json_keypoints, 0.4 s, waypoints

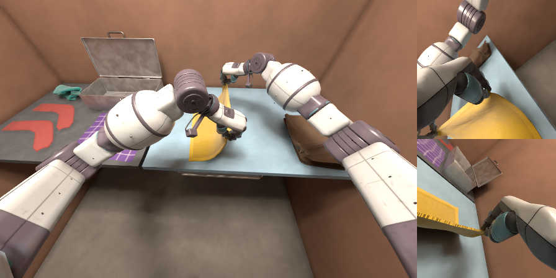R 1000 -62 1008, 51 11 -85, 37 86 34, 0, tips 17 58 150, 31 65 154, 5 64 153. L 580 -57 1004, 31 -2 -95, -3 100 -3, 0, tips 18 -55 151, 29 -66 154, 6 -67 154. Base. Head 3 49. Camera 208 4 1406, 66 3 -75, 5 -100 0
{"right": {"points": [938.0, -76.2, 1110.1, 996.0, -71.1, 1004.6, 1003.4, -53.8, 1011.4], "thumb": [17.4, 58.0, 149.7], "index": [30.6, 64.8, 153.8], "middle": [4.7, 63.8, 152.8]}, "left": {"points": [542.7, -54.6, 1118.6, 579.2, -46.9, 1004.1, 579.8, -66.9, 1004.7], "thumb": [18.1, -55.0, 150.8], "index": [29.2, -66.5, 153.9], "middle": [6.0, -66.5, 153.6]}, "base": [0.0, 0.0, 0.000], "head": [0.048, 0.851]}

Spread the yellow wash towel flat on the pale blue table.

{"right": {"points": [937.9, -112.0, 1076.8, 996.2, -106.5, 971.6, 1003.5, -89.3, 978.4], "thumb": [25.5, 86.7, 134.7], "index": [28.6, 41.2, 141.8], "middle": [6.3, 54.5, 148.3]}, "left": {"points": [544.5, -94.1, 1086.8, 578.7, -81.8, 972.0, 579.4, -101.8, 971.8], "thumb": [26.6, -85.7, 135.4], "index": [28.3, -43.2, 142.4], "middle": [7.0, -55.8, 148.6]}}
